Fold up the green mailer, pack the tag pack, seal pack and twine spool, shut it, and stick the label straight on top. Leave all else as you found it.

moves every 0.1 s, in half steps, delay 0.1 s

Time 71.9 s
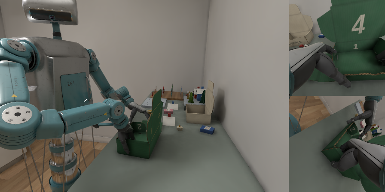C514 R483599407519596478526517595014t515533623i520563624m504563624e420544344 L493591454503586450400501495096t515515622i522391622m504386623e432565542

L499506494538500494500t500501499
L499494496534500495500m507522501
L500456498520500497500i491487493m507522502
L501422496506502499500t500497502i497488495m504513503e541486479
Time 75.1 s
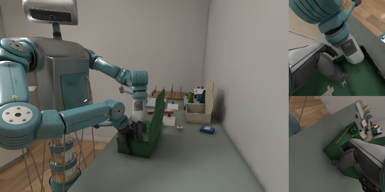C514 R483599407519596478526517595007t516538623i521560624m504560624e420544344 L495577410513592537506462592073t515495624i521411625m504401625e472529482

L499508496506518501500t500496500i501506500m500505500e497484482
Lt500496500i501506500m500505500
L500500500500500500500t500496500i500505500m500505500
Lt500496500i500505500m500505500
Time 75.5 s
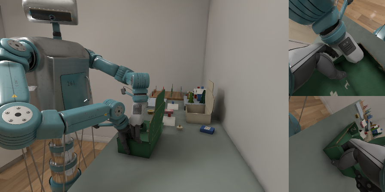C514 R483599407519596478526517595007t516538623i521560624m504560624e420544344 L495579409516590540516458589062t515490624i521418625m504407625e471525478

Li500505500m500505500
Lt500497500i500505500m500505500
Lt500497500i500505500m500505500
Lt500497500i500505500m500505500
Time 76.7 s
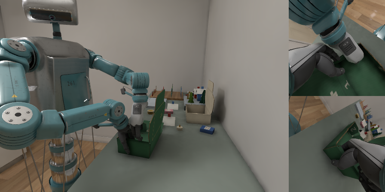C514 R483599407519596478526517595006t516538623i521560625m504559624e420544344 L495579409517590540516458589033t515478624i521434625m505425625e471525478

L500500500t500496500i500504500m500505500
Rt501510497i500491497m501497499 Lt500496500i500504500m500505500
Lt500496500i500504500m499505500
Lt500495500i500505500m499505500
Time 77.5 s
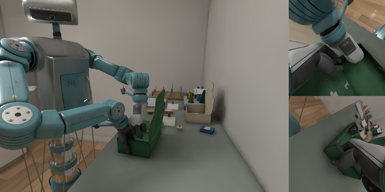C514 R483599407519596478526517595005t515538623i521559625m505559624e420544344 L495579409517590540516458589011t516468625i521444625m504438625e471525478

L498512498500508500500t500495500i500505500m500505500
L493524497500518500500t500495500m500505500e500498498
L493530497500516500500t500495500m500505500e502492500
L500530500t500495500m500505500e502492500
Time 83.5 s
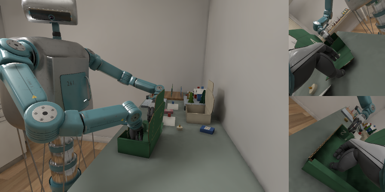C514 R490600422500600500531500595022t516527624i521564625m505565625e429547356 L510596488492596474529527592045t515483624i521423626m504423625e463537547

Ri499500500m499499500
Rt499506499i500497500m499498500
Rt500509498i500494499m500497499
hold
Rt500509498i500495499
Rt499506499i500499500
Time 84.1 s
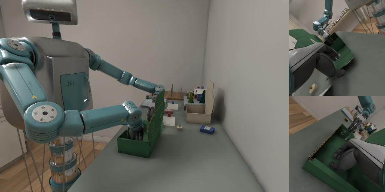C514 R490601421500600499531501595017t517529624i521560624m504563624e429547356 L511596487492596474529527592045t515483624i521423626m504423625e463537547

Ri500501500
Rt499504499 L504502501
Rt499504500
Ri500502501m500500501 L504502499
Rt499505500i500501501
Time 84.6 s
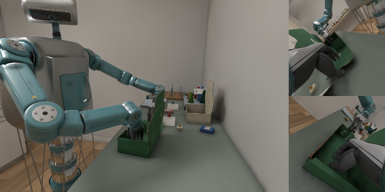C514 R491601421500600499531501595017t517529624i521560624m505563624e429546356 L511596488492596474529527592045t515483624i521423626m504423625e463537547

hold
Rt498503499i500502500m500501500 L501506494
Rt498503500i500503501 L499516478
Rt498502500 L497516466
L495494468
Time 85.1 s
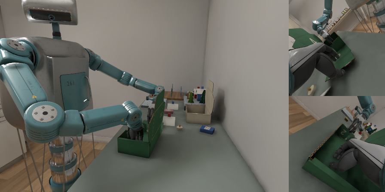C514 R491601421500600499531501595017t517529624i521560624m505563624e429546356 L510598485492596474529527592045t515483624i521423626m504423625e464538546

L494466475502502500500
Rm500501500 L494444475504500499500
Ri500504501 L493432467506500499500
Rt498501501 L489430457508500499500
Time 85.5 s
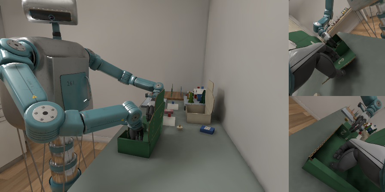C514 R491601422500600499531501595017t517529624i521560624m505564625e429546356 L508589479492597476529525592045t515484624i521423626m504423625e464536546

L487432445508500497500t501499501e518468499
Rt498502500 L484440434508500497500e522472488
Rt498502500 L480450426508500499500t501498500e525480476
L477464419508500499500t500497500e527488465
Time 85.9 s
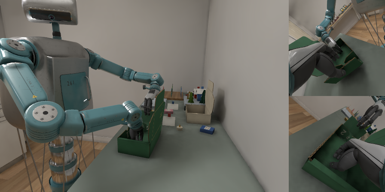C514 R491600422500600499531501595019t517528624i521562625m505564625e429546356 L505575467495598482530518594046t515485625i521423626m504423625e467530547

L477476417508500499500e526490457
Rt498501500 L477490419508500499500t500497500
L480502424506500497500
L484512438504500497500t500497499
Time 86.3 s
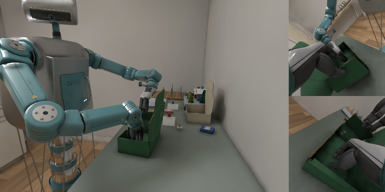C514 R491601422500600499531501595019t517528624i520562625m505564625e429546356 L499571450496599489530512595045t515483625i521423626m504423625e473528538

L493506471504500497500
Rt498502500 L509486529503500493500
L520472574500500490500
Rt498503499 L527474593500500488500
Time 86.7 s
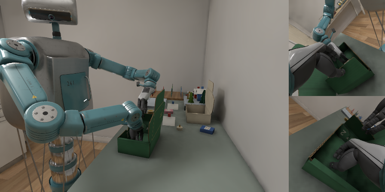C514 R491601422500600500531501595019t517528624i521562625m505564625e429546356 L499570449500600491531508595043t515481624i521423626m504423625e474528534

L527484597502500489500e475476571
L527496597502500489500t500501500
Rt499505499i500501500m500499500 L525504597502500488500t500502500
Rt499508499i500499500m500498500 L525512597502500488500
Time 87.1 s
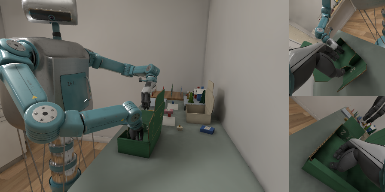C514 R491601422500600500531500595020t517528624i520561625m505564625e429547356 L504567467508599492531506595042t515481624i521423626m504423625e469523549

Rt499510499i500498500 L524516589502498489500
L519518570502498489500
Rt499509499 L516526552502500489500
Rt499506499i500499500m500501500 L514550540
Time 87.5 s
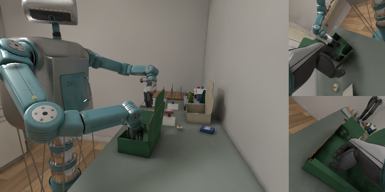C514 R491600422500600500531500595018t517529624i520561625m505562625e429547356 L509570486518598493531501595044t515483624i521423626m504423625e461522560

Rt499504499i500501500 L509562519
Rt499503499 L497546478e504512489
Rt499502499i501503500m500501500 L485518444
Rt498502500 L480496426
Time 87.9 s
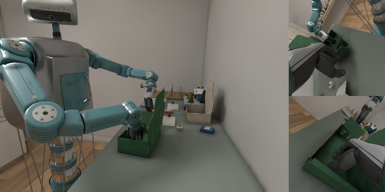C514 R491601422500600499531501595018t517529624i521560624m505563625e429547356 L509579487520598493531501595043t515483624i521424626m504424625e459524561

Rt498503500 L478488423i500500499m501499500
Rt499506499i500500501 L477484421
Rt499509499i500498500m500499500 L477486419
L477490419m500499501
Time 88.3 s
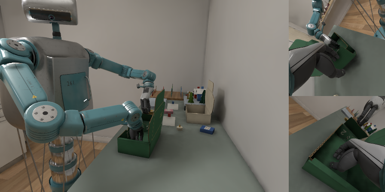C514 R491601422500600499531501595019t517529624i521561624m505563624e429546356 L503576471519598493531500595043t515483624i521424625m504424625e464526555

Rt499508499 L478500426m500499501
Rt499506499i499500500 L486516448i500499501
Rt498504499i500502500m500501500 L493532467
Rt498502500 L497542482e502512486
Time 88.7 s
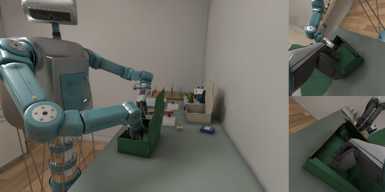C514 R490601421500600499531501595016t517530624i521560624m505562624e429546356 L499577457520598494531500595044t515483624i521424625m504423626e468529546

Ri500503501 L498546490t500499500i500501500m500502499
L501546494t500495500i500503500m500503499
Rt499503500i500501501 L502546498t500491499i500504499m500504499
L504542501t501490499i500505499m500504499
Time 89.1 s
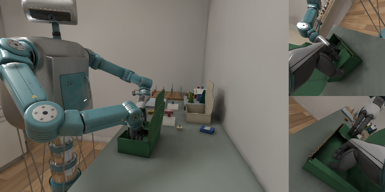C514 R490601421500600499531501595018t517529624i521561624m505563624e429546356 L498586455519598493531500595039t515480624i521427625m504425625e468532543

L505536503t501491499i500505499m500504500
Rt499503500 L505522503t500498500i500501500m500502500
Rt499502500i500503501 Lt500499500i500502500m500502500
Rm500501501 Lt500499500m500502500
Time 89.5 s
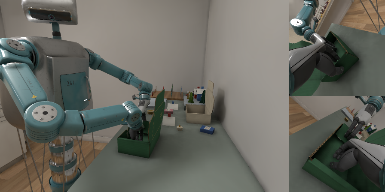C514 R491601422500600499531501595018t517529624i521560625m505563624e429546356 L498591455519598493531500595028t516474623i521431624m504429625e467535543

Lt499500500i500501500m500501500
Rt498501500 Li500499501
L502506502t500497500i500501501m500501500
L505518505
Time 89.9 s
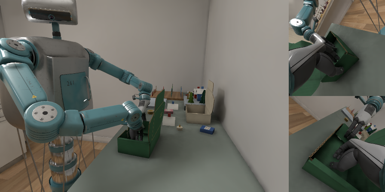C514 R491601422500600499531501595018t517529624i521560625m505564625e429546356 L498591455519598493531500595028t515474624i521431625m504430625e467535543

L505528507t501496500i500503500m500502500
L501530508t500496499i500504499m500502500
L499526508m500502500
L497524509t500497499m500502500
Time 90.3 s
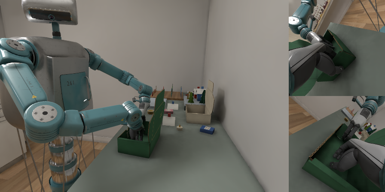C514 R491601422500600500531500595018t517529624i521560625m505564625e429546356 L498596456519598493531501595023t515471623i520432625m504432625e466536543

L498522511504500497500i501504500m500502500
L498518511509498493500t501496500i501505500
Ri500504500 L497512507513496492500i500506499m500503500
Rt498500500m500502500 L497510505515496494500t501496499i500507498
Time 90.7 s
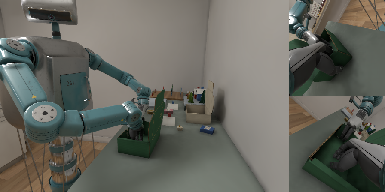C514 R491601422500600500531500595018t517529624i521560625m505564625e429546356 L497598457523597496530497595020t515468623i521433625m504433625e465537543

R496510499t498499501i500506501 L499510504517496495500t501493498i500509498m500505499
R496470499t498498501m500503501 L501510504517496495500t501492498
R503432504498500500500t499502501i500498501m500496501 L500506502514496496500t501492498m500504499
R512416514492500499500t500506500 Lt501491497i500507498m500503499
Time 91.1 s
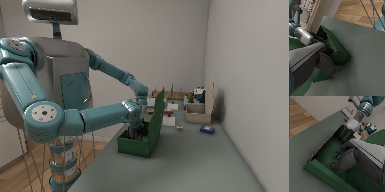C514 R490596422500600499531501595023t515528625i521566625m505566625e429546355 L497599457527596507527485595014t516466623i521437624m504436624e467537541

R520430527484500501500i500494500m500494500e548458519 Lt501490497i500507498m500503499
R526442536480500503500t500506500i500494500m500494500
R529450544480502503500t500505500i500494500m500494500 Lm500503499
R528458552480502501500t500505500i500494500m500494500
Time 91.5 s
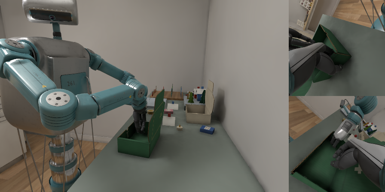C514 R495582427498599488531512594009t515534625i521559626m505558626e438538359 L497599458528596509526484595013t516465623i521437624m504437624e467537541

R531466558480500501500t500505500i500494500m500494500 Lt501490497i499507498
R532476564480500503500t500505500i500494500m500495500
R533486566480502501500t500505499
R531498566480500501500t500506498i500494498m500497498
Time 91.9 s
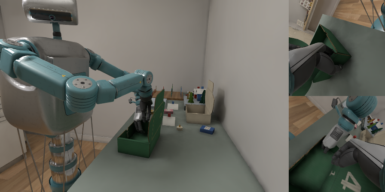C514 R501575439496596473531527591000t515540625i521553626m505552626e450530374 L497599458528596509526484595013t515465623i520437624m504437624e467537541

R528510560480500501500t501510497i499492497m500496498e523460596 L500504502
R519522544480500501500t501507498i500495498m500498499e515462581
R512524522484502501500t501504499i500497499e507474556
R505514507e502488526
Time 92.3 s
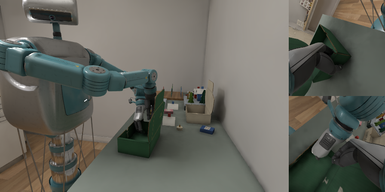C514 R506578449494591459531541586000t515542624i521551626m505550625e455522395 L497599458528596509526484595012t515465623i520437624m504437624e467537541

hold
hold
R500502500t500503499i499497499
hold
hold
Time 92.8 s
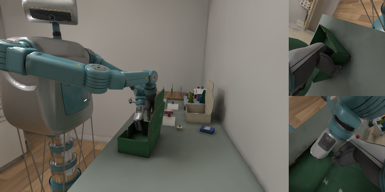C514 R507579450494590458531542585000t515541624i521552626m505550625e455520398 L497599458528596509526484595012t515465623i520437624m504437624e467536541

Ri500497499
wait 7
R500514502
R500528502e501500504
R498534502e501502504
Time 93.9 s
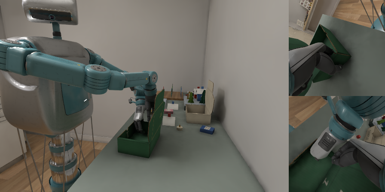C514 R506581450494590458531542585000t515541624i521551626m505550625e455521398 L497599458528596509526484595012t515465623i520438624m504437624e467536541

R500530500
R500526500
R499530496m500503501
R499532494 Lt501491497i501505499m500503499
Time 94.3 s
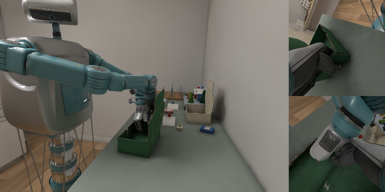C514 R507585451495591458532541586000t516540625i521551626m505543622e455521399 L497599458528596509526483595009t515463622i520439624m504439624e467537541

R499532492m499507504 Lt501491497m500502500
R497530494
Lt502491497
R499524492t500505498m499510505 Li499504499m500502499
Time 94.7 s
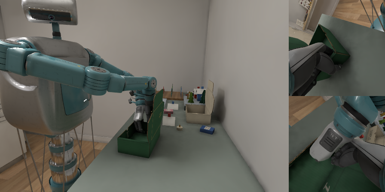C514 R507586451496591459532540586000t516539625i521548625m505540620e455522399 L497600458528596509526483595006t514462622i521441624m504440624e467537541

Ri500501500 Lt502490497
hold
Rt499506498 Li500504499
Lt503490497m500503499
Rt499505498
L502502500
Rm498511505
Ri501502500 Li500505499
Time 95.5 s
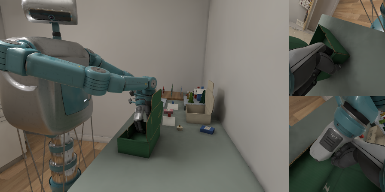C514 R507586451496591459532540586000t516538624i521548624m505540620e455522399 L497600458528596509526483595006t514462622i521441624m504441624e467537541

hold
Lt502491497i500504499
R501514492t499504498 Lt501496499i500502499m500501500
R499504492i500503501 Lt500501500i500499500m500499500
R499502494 L502498498t500501500
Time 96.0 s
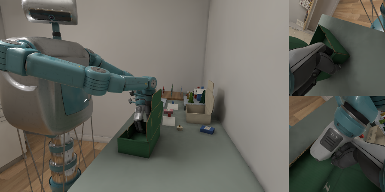C514 R506586451495591459531541586000t516539624i522549624m505541620e455522399 L497600458528596509526483595006t514462622i521441624m504441624e467537541

R501500496 L502490498t500502500i500498500m500498500
R502472498 L502490498i500498500m500498500
R499434496 L502494498
R482420476i500499500 L500498500495502507500
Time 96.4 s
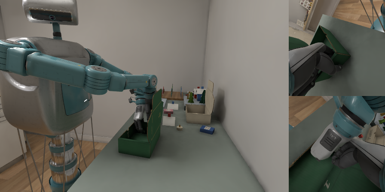C514 R506582450495591458531541585000t515540623i522551625m503549624e455521398 L497598458528596509526483595011t514465622i521439625m504439624e467536541

R461430447t500506499i500496499m500499500 L500498502488504514500
R451452423t501512496i499492497m501496499e495482391 L503500504482506517500t500501500
R449472409t501512496 L504498501480506517500t501503501i500498500m500499501
R452488400t501503499i500498499m501499500 L504464501488502516500t501505501m500498501
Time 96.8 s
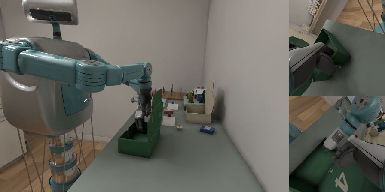C514 R498568438495591458531541585000t514543623i522550625m503549625e456516382 L497598458518598499530495595012t514465622i521438625m504438624e466536542

R453496396t501499500i500500499m500501500 L504418499498500514500t501505502i500498501
R444502402t500490502i501509502m499509502 L502398500502500510500m500498501
R434506413t500471504i502528505m498530504 L498404502t500502501i500499501
R425510421t500457502i501543502m500545501 L480432525t500501500
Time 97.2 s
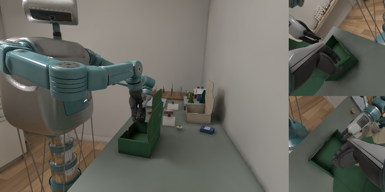C514 R487567417495591458532541585002t514538624i522555626m503554626e448516359 L497582458510599496531500595019t515470624i521436626m504436625e468532543

R425508425t501460499i499540498e439498419 L460462555
R435506437t500474497m502520497 L449480573
R452506453t500488498m501510498 L445484575
R473504472i499505498 L445486573
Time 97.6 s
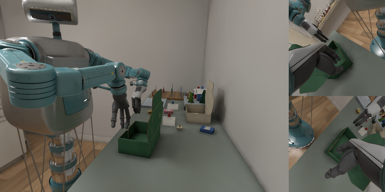C514 R472569403495591458531541585086t515495624i522597627m504595626e435517342 L489573470510599496531500595020t515471624i521435626m504435625e464526554

Rt500499500 L447484573
L455486562
Rt501501500 L467490546
Rt501501500i500503498 L482494525
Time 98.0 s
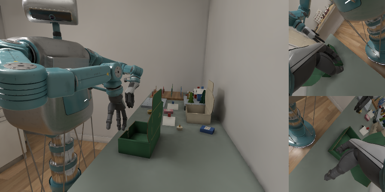C514 R470569401495590458531542585090t514493624i521596627m504599626e431517338 L479570484510599496531500595020t515471624i521435626m504435625e452520569

L493498509
hold
Ri500504498
Ri500504498
Ri500504498
hold
L498500500
hold
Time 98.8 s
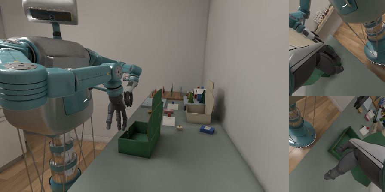C514 R470569401494590458531542585088t515494624i521595627m504599626e432517338 L477569486509599496531500595020t515471624i521435626m504435625e449518572

hold
hold
B500501500
B502505501
B504511502
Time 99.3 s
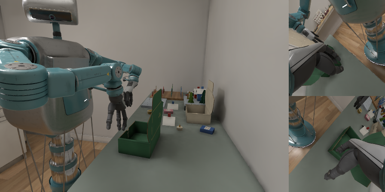C514 R470569401494590458531542585088t515494624i521595627m504599626e432517339 L477569486510599497531500595020t515471624i521435626m504435625e449518572

B507518504
B509525505
B511532506
B513538508
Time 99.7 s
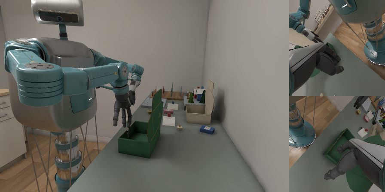C514 R476569410495591458530542586088t515494624i521595627m504599626e437517346 L482569496510599497530500596020t515471624i521435626m504435625e452518580

R500500502 B515543509
B517547510
B518551510
B519555511
